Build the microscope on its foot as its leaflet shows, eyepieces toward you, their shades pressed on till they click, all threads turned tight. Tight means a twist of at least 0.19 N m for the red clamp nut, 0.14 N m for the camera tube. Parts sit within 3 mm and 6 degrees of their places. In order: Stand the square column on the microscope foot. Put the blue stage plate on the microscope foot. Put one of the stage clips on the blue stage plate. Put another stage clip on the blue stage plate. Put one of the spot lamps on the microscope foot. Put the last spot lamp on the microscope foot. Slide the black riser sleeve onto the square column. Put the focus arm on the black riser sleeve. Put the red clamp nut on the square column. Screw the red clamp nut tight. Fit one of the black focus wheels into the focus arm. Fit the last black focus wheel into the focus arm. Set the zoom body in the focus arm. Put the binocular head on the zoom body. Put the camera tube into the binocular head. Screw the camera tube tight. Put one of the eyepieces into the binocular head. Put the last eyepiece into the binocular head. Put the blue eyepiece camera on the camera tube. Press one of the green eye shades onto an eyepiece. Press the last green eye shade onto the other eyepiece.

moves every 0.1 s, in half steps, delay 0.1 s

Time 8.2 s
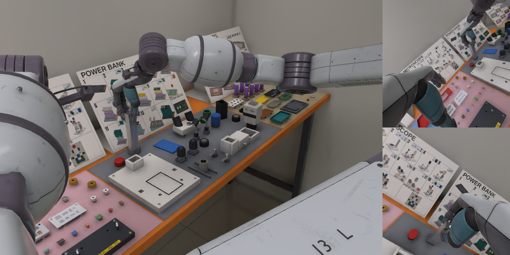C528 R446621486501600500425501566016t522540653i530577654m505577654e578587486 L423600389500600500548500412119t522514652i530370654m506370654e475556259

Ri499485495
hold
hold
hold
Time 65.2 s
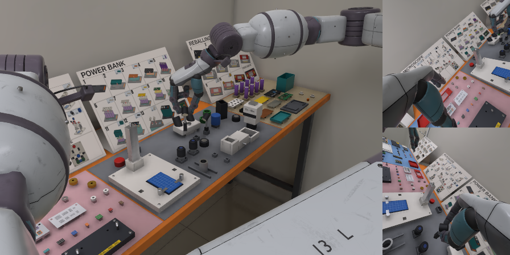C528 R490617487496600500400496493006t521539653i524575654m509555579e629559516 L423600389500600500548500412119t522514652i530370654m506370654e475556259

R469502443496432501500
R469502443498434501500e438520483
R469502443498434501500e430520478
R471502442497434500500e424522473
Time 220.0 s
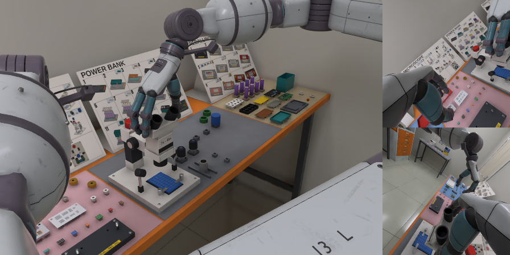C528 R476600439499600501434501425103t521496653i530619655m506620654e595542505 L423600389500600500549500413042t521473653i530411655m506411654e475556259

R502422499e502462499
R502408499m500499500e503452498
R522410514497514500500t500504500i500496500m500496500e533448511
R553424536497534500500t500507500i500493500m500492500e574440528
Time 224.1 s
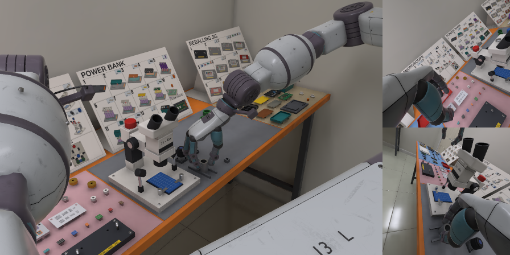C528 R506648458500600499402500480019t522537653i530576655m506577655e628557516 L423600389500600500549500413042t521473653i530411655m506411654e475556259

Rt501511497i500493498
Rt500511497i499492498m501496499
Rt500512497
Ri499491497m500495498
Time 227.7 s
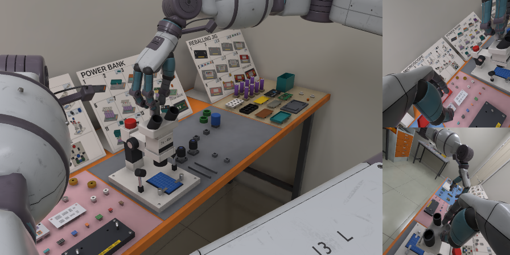C528 R474590441495600501434498425017t521539653i530575655m506577654e595538505 L423600389500600500549500413042t521473653i530411655m506411654e475556259

R498506501
R498504501
R500504500
R500504500
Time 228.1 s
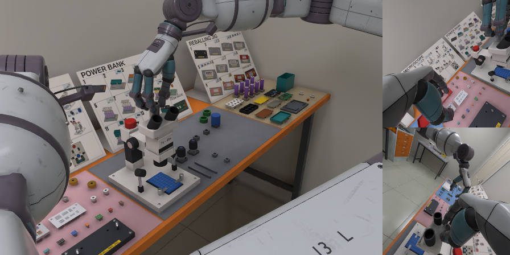C528 R474591441495600501434498425017t521539653i530575655m506577654e595539505 L423600389500600500549500413042t521473653i530411655m506411654e475556259

R500504500
R500502500
R500504500
R500506500
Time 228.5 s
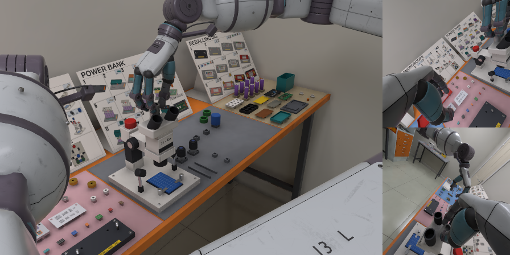C528 R474591441495600501434498425017t521539653i530575655m506577654e595539505 L423600389500600500549500413042t521473653i530411655m506411654e475556259

R500506500
hold
hold
R499502498498524501500
R499500498498548501500t502514496i500491497m500494498e523456508
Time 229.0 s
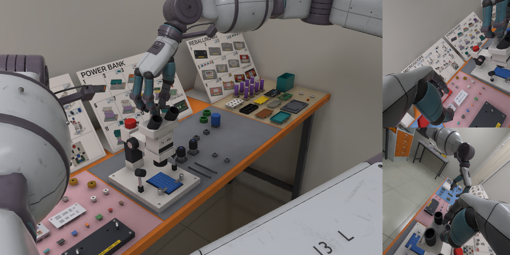C528 R474592441495600501433498426017t521539653i530574655m506577654e596538506 L423600389500600500549500413042t521473653i530411655m506411654e475556259

R499500498500562503500t502513496i500492497
R498500497500564503500
R498500497498564504500t502512497e507466500
R498502497497568502500e497514500 Le502504499
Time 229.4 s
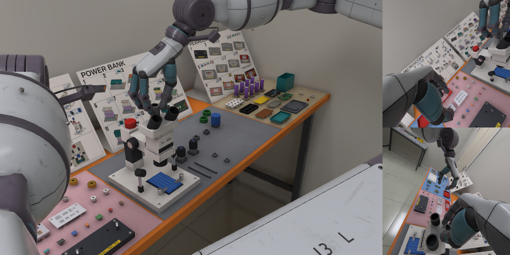C528 R473592441495600503408497460017t521538653i530574655m505577655e599528506 L423600389500600500549500413042t521473653i530411655m506411654e475557259

R498502497497572502500t502515496i499491497e486556500
R496500498500578503500e469554491 Le500492500
R496502498500586503500
R496500498500592503500
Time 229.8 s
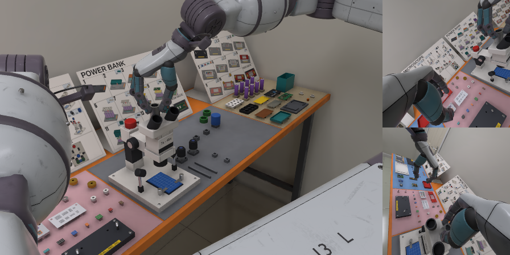C528 R473592441496600503401496512017t521538653i530574655m505577655e593536504 L423600389500600500549500413042t521473653i530411655m506411654e475556259

R495500496500594503500e429482455
R496500498501586502500t501507499i500496499m501497499
R496500498503574500500t501500500i501500500m500499500
R497500500503554500500t500499500i500501500m500501500
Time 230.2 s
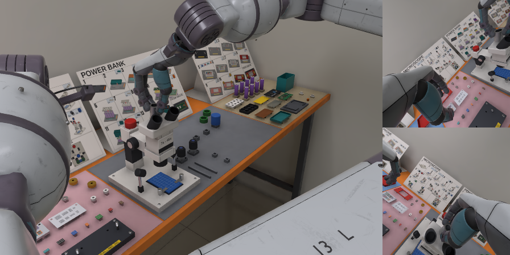C528 R472592441496600503422495563017t521538653i530574655m505577655e583535498 L423600389500600500549500413042t521473653i530411655m506411654e475556259

hold
R502500499502494499500t500499500i499501500m500501500
R507500503502462499500i500502500e536492526
R510500503502432499500t500497500i500504500m500503500
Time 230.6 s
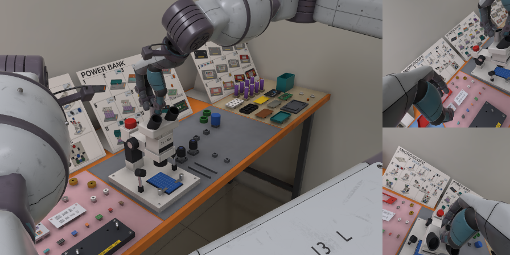C528 R472592441497600505434495575021t521537653i530576655m505579655e580535495 L423600389500600500549500413042t521473653i530411655m506411654e475556259

R507500503502410499500m500503499e576508551
R505500504502404499500i500503500
R503498505502408499500e567500538
R502498503500414500500i500500499e555496529
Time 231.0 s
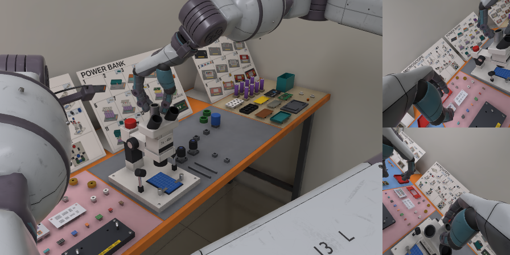C528 R473592441497600505405495532027t521534653i530580655m505582654e591536503 L423600389500600500549500413042t521473653i530411655m506411654e475557259

R501498502497420500500t501500500i500499500
R500500503497426500500i500499500m500499500e525518514
R501500504499430498500t500499500i500499500
R501498504499430498500
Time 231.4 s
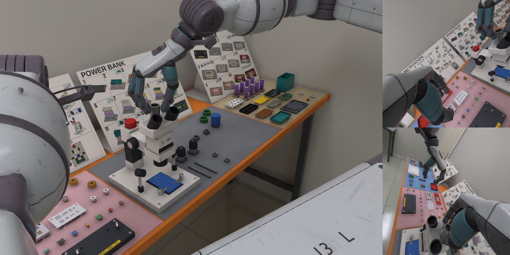C528 R474592441495600504403497475025t522535653i530580655m505582654e599536507 L423600389500600500549500413042t521473653i530411655m506411654e475556259

R500498503499430498500i500501500e488560497
R497500502499430498500t500501500i500501500m501499500e473588487
R497502502499430498500t500504500i500499500m501496500
R498502501500436497500i500499500
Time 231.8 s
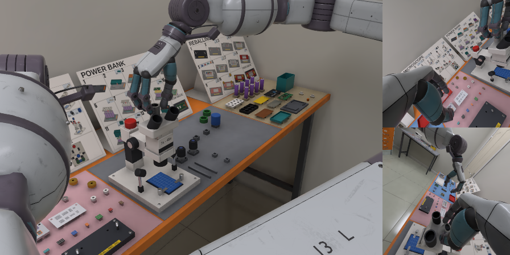C528 R474592442494600502431497427026t522535653i530581655m506581654e594551505 L423600389500600500549500413042t521473653i530411655m506411654e475556259

R498498501502458499500t500504500i500499500m500496500
R500500500499488498500t500501500i500501500m500496500
R502498499499524498500t500507498i500494498m500498499
R502500499500554500500t501517495i500488497m500496498
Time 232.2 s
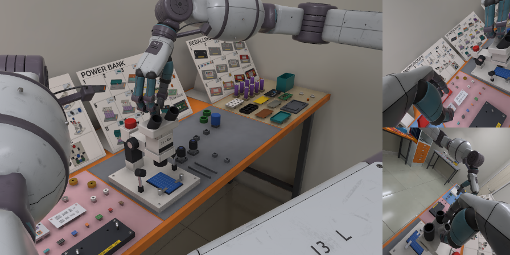C528 R473592442495600500449497414021t522537653i530580655m506577654e592553503 L423600389500600500549500413042t521473653i530411655m506411654e475556259

R500498497498568501500t502522493i500485496m500494497
R500498497497572502500t503523492i499486495m500493497e537460520
R502498496498574504500i499486495e528480515
R500498497498576504500t504524492i499485495m501492497e511516505
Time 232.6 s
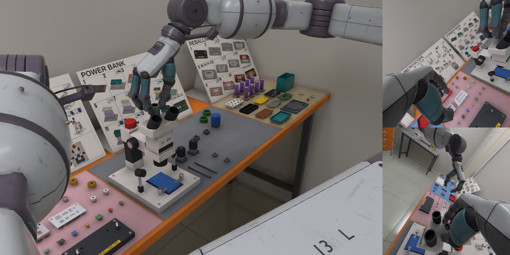C528 R473592442496600502419498442017t521540652i530577654m506576654e597548506 L423600389500600500549500413042t521473653i530411655m506411654e475556259

R499498496498578504500t504523492
R498498497498580504500
R498498497500584503500
R498498494500590503500
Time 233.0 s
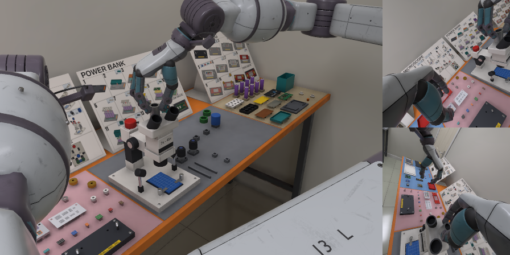C528 R473592442495600503400495500016t521540652i530578654m506576654e595549506 L423600389500600500549500413042t521473653i530411655m506411654e475556259

R497498495500596503500e429488460
R497498495500600503500t502517495i499489497m500494498
R495498496501592502500t501506498i500496499m500498499e420490447
R496498498500576500500t500499500i500501500m500501500
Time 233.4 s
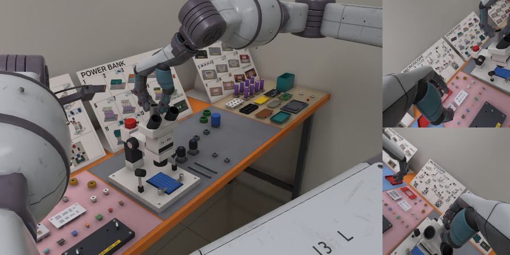C528 R473592441496600503423495563017t521540652i530578654m506577654e581548497 L423600389500600500549500413042t521473653i530411655m506411654e475556259

R499498498502544499500
R500500500503512498500i500501500m500501500
R500498500504476499500t501500500i500501500
R503498500502446499500t501499500i500502500m500501500e543492533
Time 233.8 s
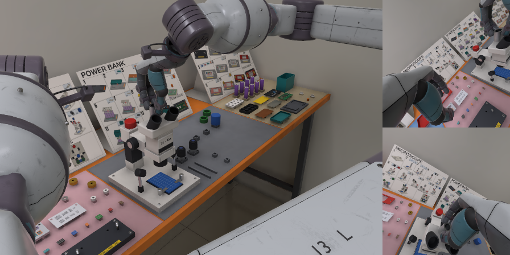C528 R473592441497600505441495581021t521538653i530580654m506578654e576548494 L423600389500600500549500413042t521473653i530411655m506411654e475556259

R504500502502420499500
R504500502502404499500i500501500e579504552
R504500502502402499500i500499500
R502498503500406500500e566492537
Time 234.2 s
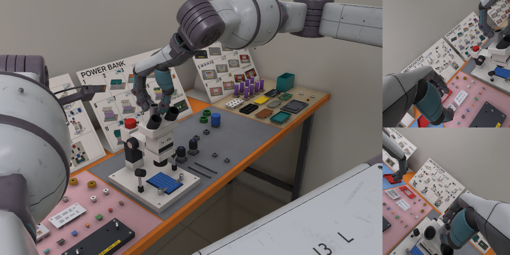C528 R473592441497600506406495533023t521537653i530581654m506580654e591548503 L423600389500600500549500413042t521473653i530411655m506411654e475557259

R502498503499412498500t500499500m500501500
R501496504497418500500
R502502503497422500500e519516509
R499500506499424498500t500499500m500501500
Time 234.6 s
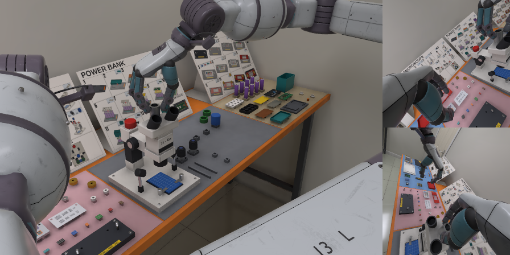C528 R474592441495600504404497473024t521536653i530580654m506580654e598548507 L423600389500600500549500413042t521473653i530411655m506411654e475557259

R498498504499426498500i500501500
R498500501499426498500t500500501m500498500
R498502501499426498500t500503500m500495500
R498500501500432497500t500504500
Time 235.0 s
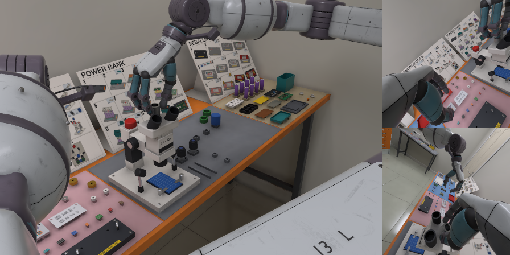C528 R474592442494600502426497433025t521535653i530581654m506581654e596552506 L423600389500600500549500413042t521473653i530411655m506411654e475556259

R500500500500456497500t500505500m500495500e470508482
Rt500504499i500498499m500499499
Rt501513496i499492498m500497498
Rt502521493i499486496m500493497
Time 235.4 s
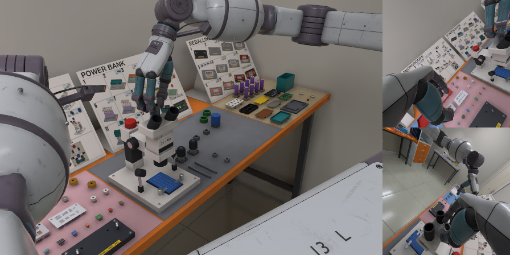C528 R473592442495600501451498413020t522538653i530580654m506577654e590555502 L423600389500600500549500413042t521473653i530411655m506411654e475556259

hold
Rt501515496i500490498m501494498
R499500498500504500500
R502500499498528501500
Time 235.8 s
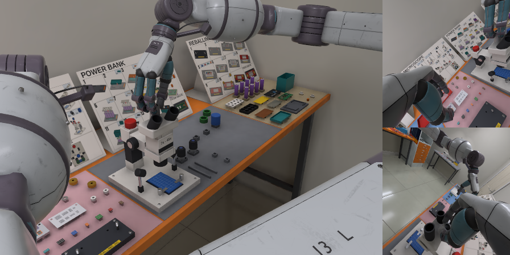C528 R473592442495600501451498413017t522540653i530579654m505576654e590555502 L423600389500600500549500413042t521473653i530411655m506411654e475556259

R502500499498552501500
R503500498498568501500
R500500497500572503500t501518495i499490497e537462520
R501502494498572504500t502519493m500493497e524486513
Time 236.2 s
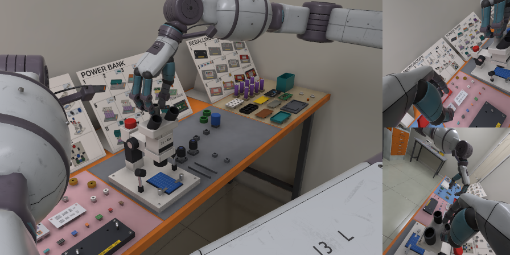C528 R474592442496600502422498437017t521540653i530578654m506576654e597550506 L423600389500600500549500413042t521473653i530411655m506411654e475556259

R500502497498574504500t502520493i499489496e511522505
R500502497498578504500t503519494i499490497
R498500497500582503500
R497500495500586503500t503519494i499489496m501492497
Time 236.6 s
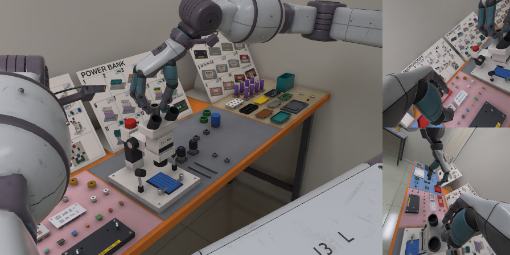C528 R474592441495600503401495486017t521540653i530578654m505576654e597552506 L423600389500600500549500413042t521473653i530411655m506411654e475557259

R497502495498592501500
R496502498498600501500
R495500496501602502500t502514496i500492498m500495498e416488447
R497500495503590500500t501504499i500498500m500498500
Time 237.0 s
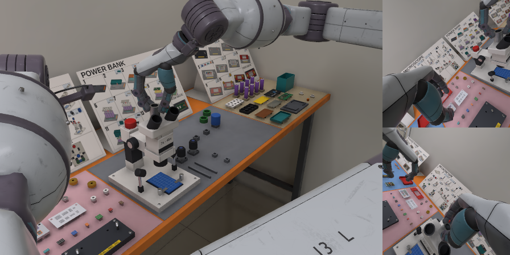C528 R473592441496600503414495550017t521540653i530578654m506576654e584551499 L423600389500600500549500413042t521473653i530411655m506411654e475557259

R498500497503572500500t500499500i500501500m500501500
R499500498502540499500
R500500500502508499500t500499500i500501500m500501500
R501500502503472498500e523490518
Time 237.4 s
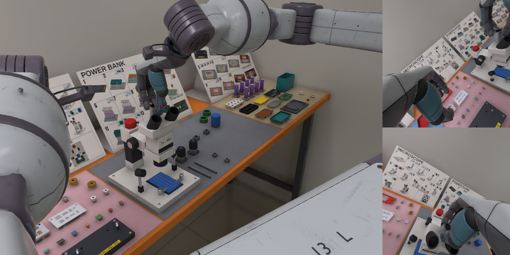C528 R473592441497600505441495581020t520538653i530580654m505578654e576552493 L423600389500600500549500413042t521473653i530411655m506411654e475556259

R503500500503444498500t500498500i500502500m500502500
R504500502502418499500e569498549
R504502502500404497500m500501499
R503498505502402499500i500499500e578502547
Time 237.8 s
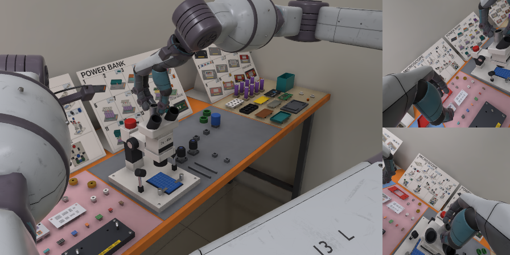C528 R473592441497600506412495548024t520536653i530582654m505580655e588551501 L423600389500600500549500413042t521473653i530411655m506411654e475557259

R503498505500406500500t501499500m500501500e566490537
R502498503497414500500i500498500
R501500504497420500500i500500501
R501500504499422498500t500499500
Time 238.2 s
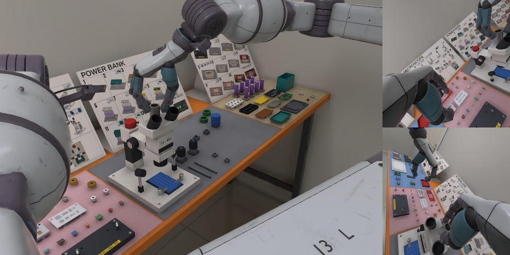C528 R474592441496600505400496493024t521536653i530581654m505581654e596549506 L423600389500600500549500413042t521473653i530411655m506411654e475556259

R499500506499424498500i500501500e499518498
R500500503499424498500
R500500503499424498500t500501500i500497499m501498500
R498500501500426497500t500504500i500496500m501495500
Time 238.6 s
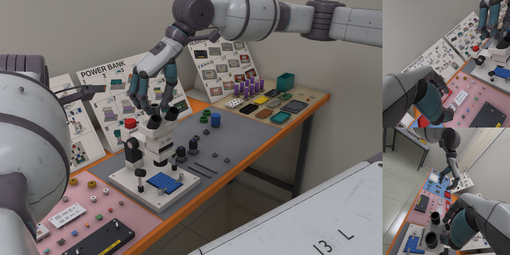C528 R474592442494600502423497437025t521535653i530581654m505581654e596555505 L423600389500600500549500413042t521473653i530411655m506411654e475556259

R497500502500436497500e454516474
R498500501499460498500i500502500m500495500
R500500500499490498500t500504499i500498499m500500499
R502500499499528498500t501514496i500491497m500498498
